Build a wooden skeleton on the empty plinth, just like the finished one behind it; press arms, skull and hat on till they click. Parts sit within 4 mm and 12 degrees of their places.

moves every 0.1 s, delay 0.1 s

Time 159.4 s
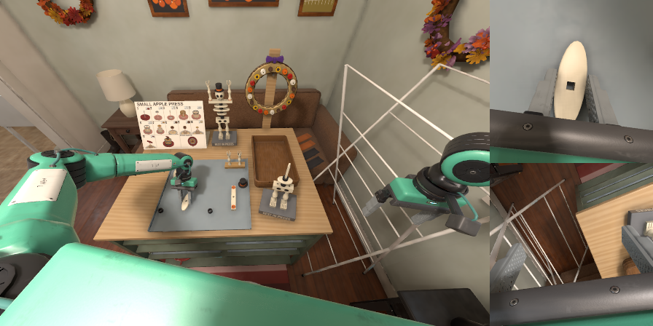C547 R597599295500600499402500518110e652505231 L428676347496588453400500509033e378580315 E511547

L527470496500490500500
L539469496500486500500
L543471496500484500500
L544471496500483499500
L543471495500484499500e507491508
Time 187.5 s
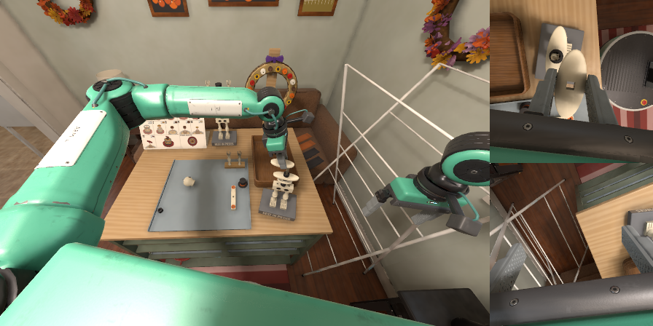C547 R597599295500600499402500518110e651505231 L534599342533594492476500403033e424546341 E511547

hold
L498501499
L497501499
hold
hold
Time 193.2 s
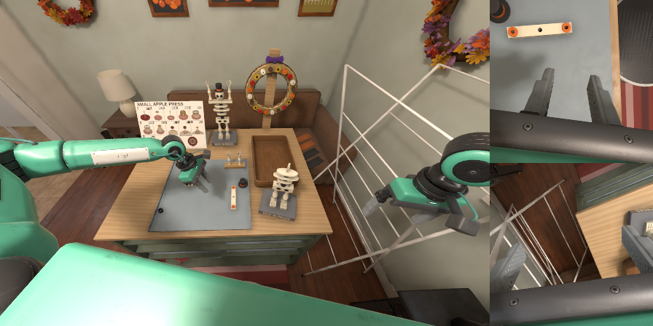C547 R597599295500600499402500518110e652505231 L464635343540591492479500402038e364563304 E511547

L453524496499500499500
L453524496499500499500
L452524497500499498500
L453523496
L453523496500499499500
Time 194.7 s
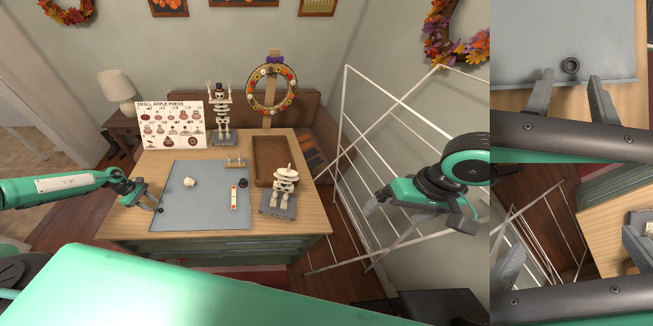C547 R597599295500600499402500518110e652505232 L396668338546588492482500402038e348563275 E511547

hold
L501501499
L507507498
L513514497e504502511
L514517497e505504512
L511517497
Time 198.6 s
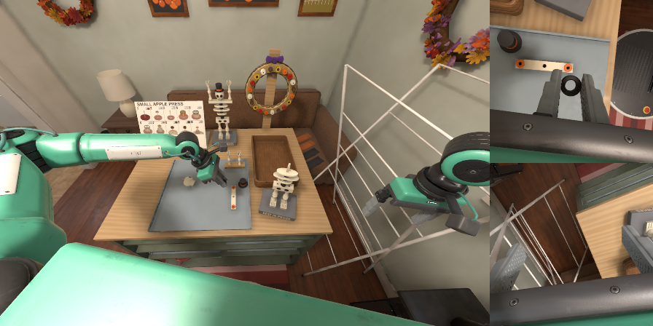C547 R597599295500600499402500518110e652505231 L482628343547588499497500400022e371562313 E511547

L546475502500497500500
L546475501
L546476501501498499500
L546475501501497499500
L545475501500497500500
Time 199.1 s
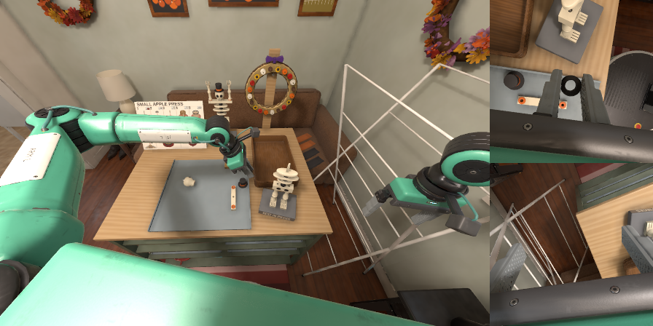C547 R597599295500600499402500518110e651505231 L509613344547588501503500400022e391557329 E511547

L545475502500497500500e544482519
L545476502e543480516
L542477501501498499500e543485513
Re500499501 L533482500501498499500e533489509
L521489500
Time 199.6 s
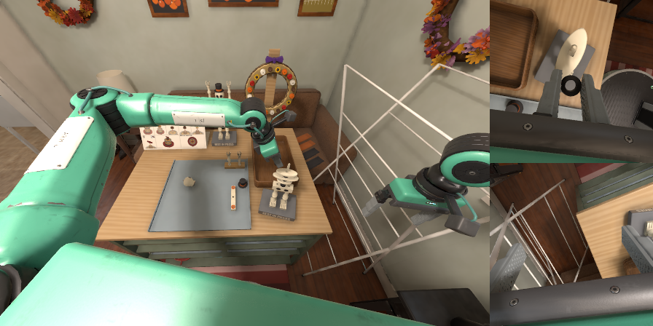C547 R597600295500600499402500518110e651506231 L533601346547588503507500400022e414550338 E511547

L509495500500499500500
hold
hold
hold
L507503500
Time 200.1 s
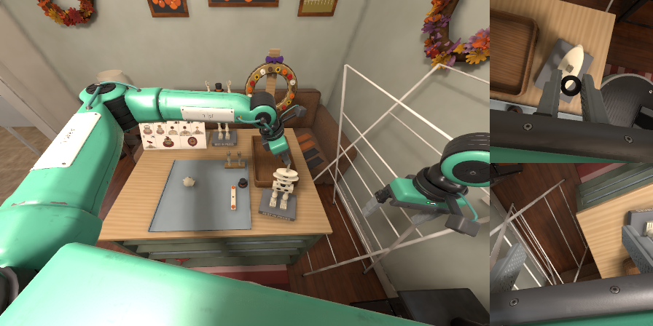C547 R597600295500600499402500518110e651505231 L537598347546588504508500400022e420547340 E511547

L514505500
L512506500
L505506500
L501506500
L498507499
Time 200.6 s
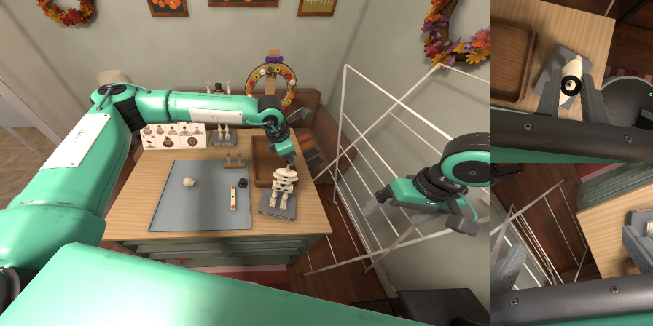C547 R597600295500600499402500518110e651505231 L542601347546588504508500400022e424548341 E511547

L498509499
L499511499
L499511499
L499510499
L498506499
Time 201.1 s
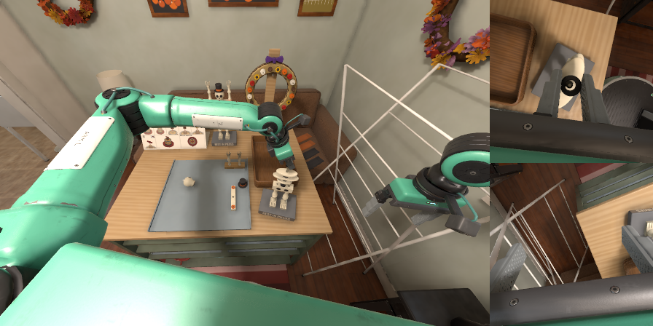C547 R597600295500600499402500518110e651505231 L542605347546588504508500400022e425551341 E511547

L498503499
hold
hold
L499510500
L499519499
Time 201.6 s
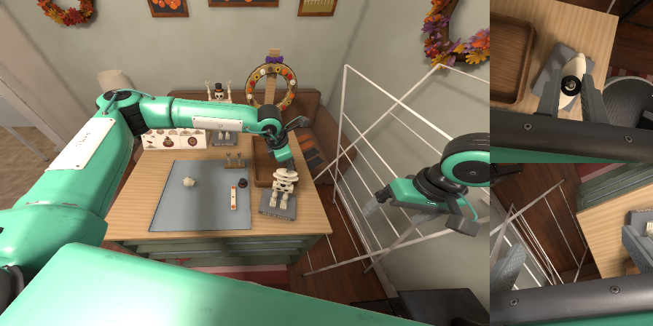C547 R597600295500600499402500518110e651505231 L542607347547588504508500400022e425552341 E511547

L499518499
L498511499
hold
L499501499
hold
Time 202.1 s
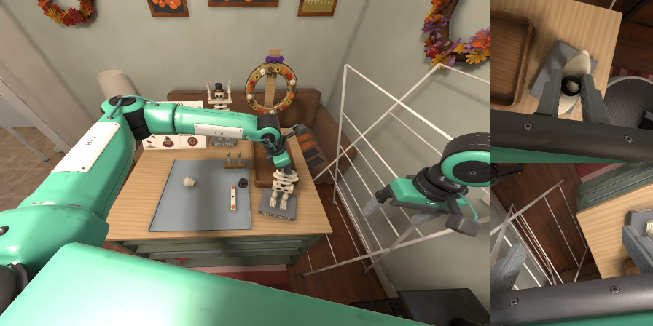C547 R597600295500600499402500518110e651505231 L542613347547588504508500400022e425556341 E511547

hold
L499500499500500500510
L499500499500500500508
hold
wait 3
L492489499
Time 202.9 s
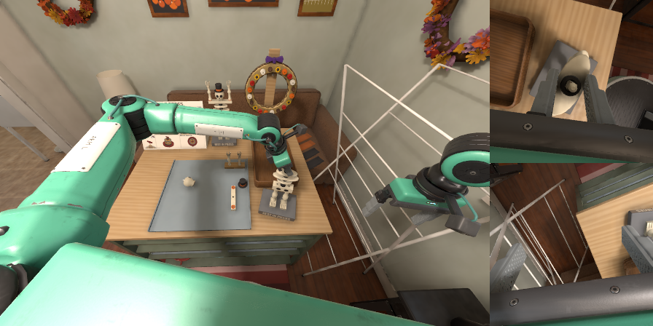C547 R597600295500600499402500518110e651505231 L542613347546588504508500400030e425556341 E511547

L485478499
L478473503500496500500
L474476508500492500500e477480494
Re499499500 L475489516500487500500e479486494
L478506521500484500500
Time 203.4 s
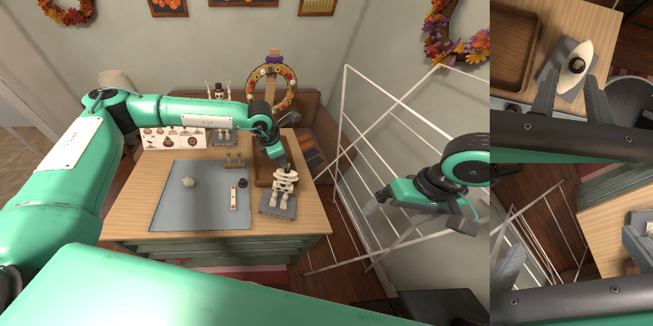C547 R597599295500600499402500518110e651506231 L536604348546588506512500401030e417549339 E511547

L480516524500482501500
L481521524500481501500
L482520524500481500500
L482520523500482500500
L482519522500482501500
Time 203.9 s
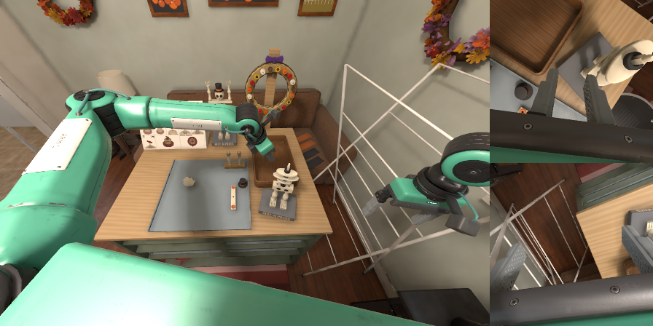C547 R597599295500600499402500518110e651505231 L524610361541589521546500411030e411551337 E511547

L481520523500481501505
L481520523500481500500
L481520523500482500500
L481520523500482501500e500505500
L482520522500482501500e503503501
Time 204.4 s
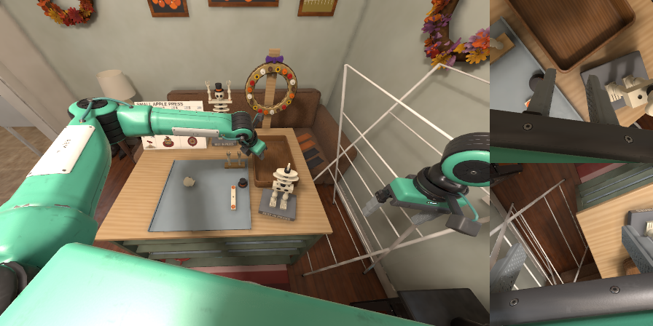C547 R597599295500600499402500518110e651505231 L514620374531589533573500432035e409556337 E511547

L482520522500482500500
L481520522500482500500
L481519522500481500500
L481519522500481500500
L481520522500482500500
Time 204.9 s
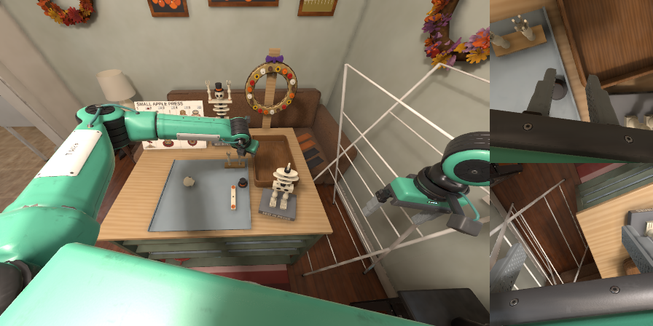C547 R597599295500600499402500518110e651505231 L504631387517590540592500461035e410560337 E511547

L481519522500482500500
L482519521500482500500
L483518519500483500500
L486514515500487500500
L491509510500491500500
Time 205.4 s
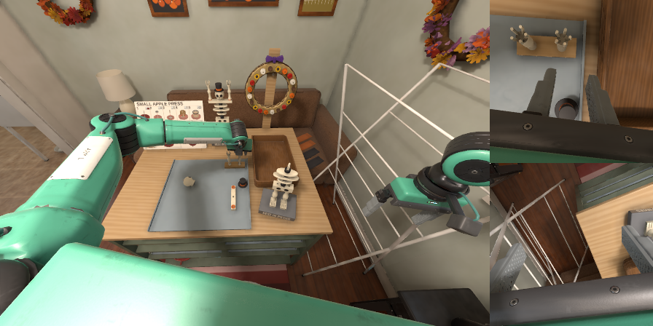C547 R597599295500600499402500518110e651505231 L495640398504590542600499492035e413567337 E511547

L495504504
hold
hold
L500501499500500500500
hold
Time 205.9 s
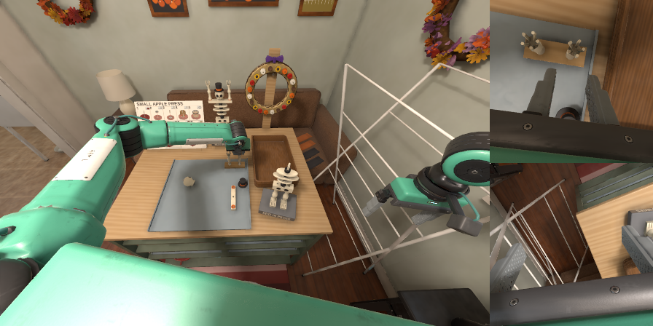C547 R597599295500600499402500518110e651505231 L492644402499591542600500503035e414568338 E511547

L499502500
L499508504
L500516508e510504502
L500523512
L499526514
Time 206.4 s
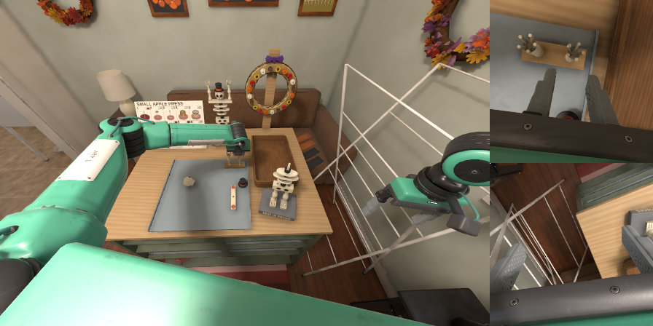C547 R597599295500600499402500518110e651505231 L492647404499591542600500503035e416570338 E511547

L499528514
L499527514
L500523510
L499519506
L500515502
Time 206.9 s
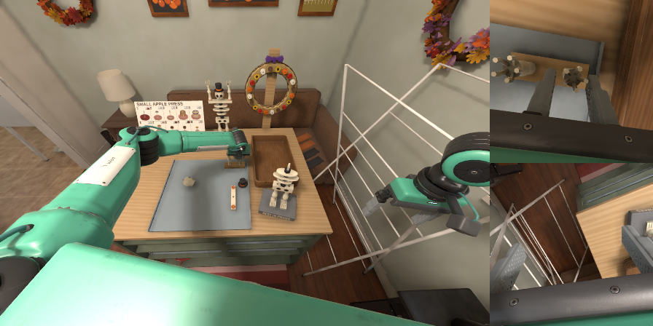C547 R597599295500600499402500518110e651505231 L492662411499591542600500503035e423578338 E511547

L499512500
L499507500
hold
hold
hold
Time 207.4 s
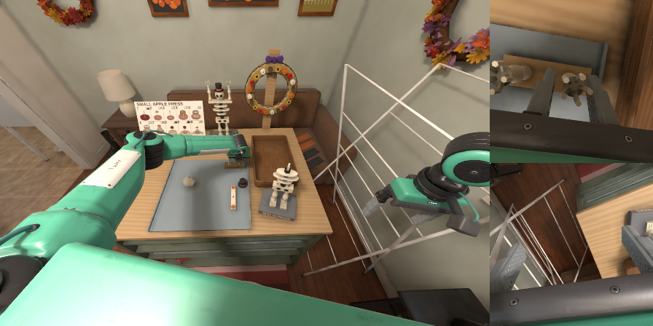C547 R597599295500600499402500518110e651505231 L492667412499591542600500503035e425581337 E511547

L499500499500500500473
hold
hold
L499501499
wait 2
L499494499
L499481499
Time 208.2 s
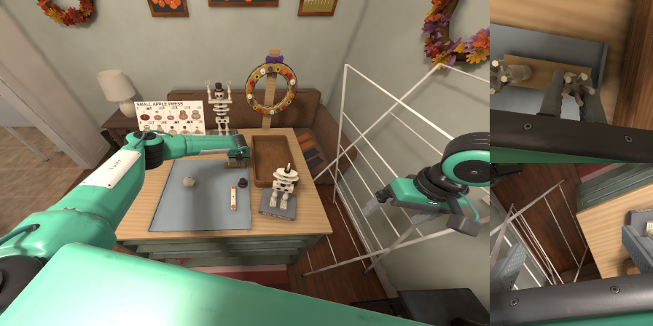C547 R597599295500600499402500518110e651505231 L492667412499591542600500503018e425581338 E511547

L498476493500504500500
L496481482500510500500e479482500
L495489474500515500500
L495494472500517500500
L495499470499518500500
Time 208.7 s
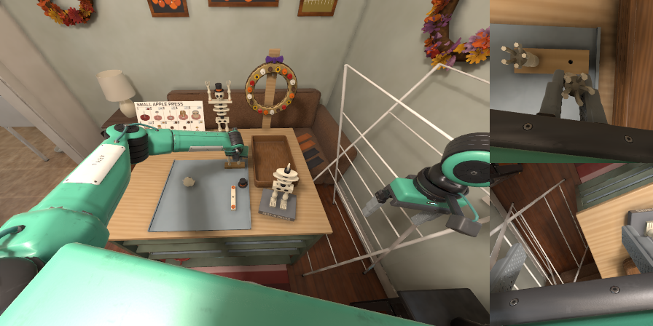C547 R597599295500600499402500518110e651505231 L491657404506591542599500486018e416574337 E511547

L494500470499518500500
L494499470500519500500
L495499469500519500500
L495499469500518500500
L495499469500518500500e481491493
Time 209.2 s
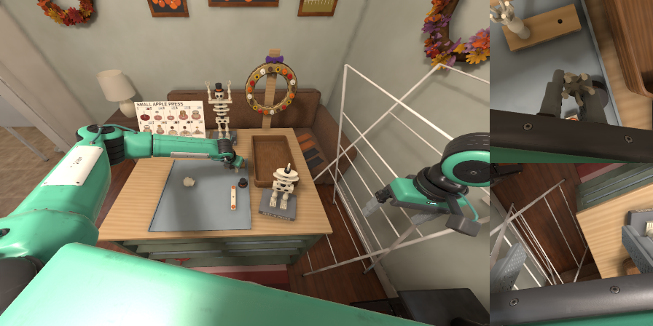C547 R597599295500600499402500518110e652505231 L489656388519591538588500453018e402572333 E511547

L494499469499518500500e482490493
L494499469499518500500e482491492
L495500469499518500500e483492492
L495500469500518500500e483491492
L494500469500518500500
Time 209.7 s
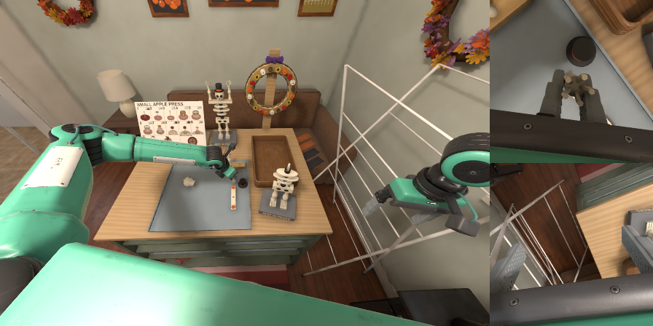C547 R597599295500600499402500518110e652505231 L487655373530591530570500429018e392569328 E511547

L494500469500518500500
L495500470499518500500
L495501471499518500500
L495502472500518500500e491491495
L494504473500518500500
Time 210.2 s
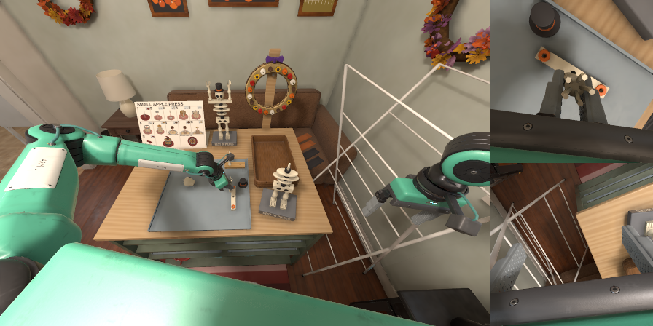C547 R597599295500600499402500518110e652505231 L484655356539591517539500408018e384566324 E511547

L495506474500518500500
L496508477499518500500
L496509482499516500500
L497510490500511500500
L499508495500506500500
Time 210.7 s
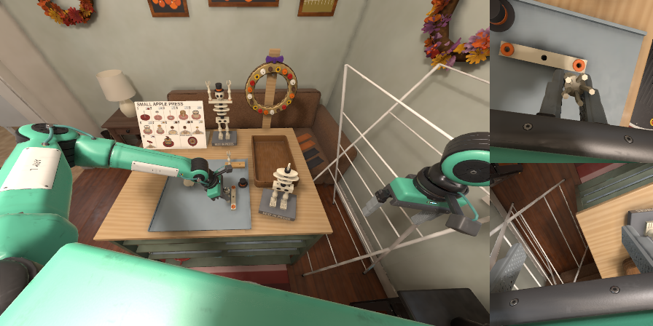C547 R597599295500600499402500518110e652505231 L482658344542591503508500400018e381564322 E511547

hold
hold
hold
L505501497
L510502495501501500500
L512503495e512499508
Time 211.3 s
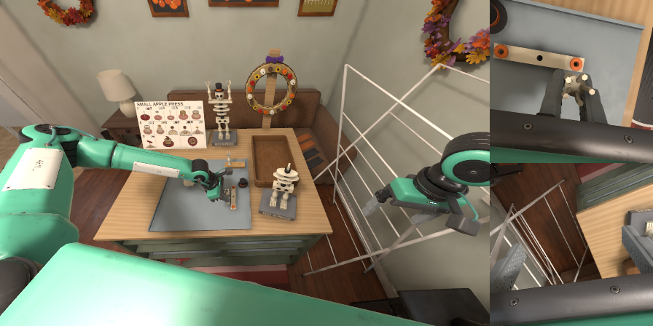C547 R597599295500600499402500518110e652505231 L483660343542591502505499400018e382565322 E511547

L512502495
L508503496
L505505496
L502507498
L500507499
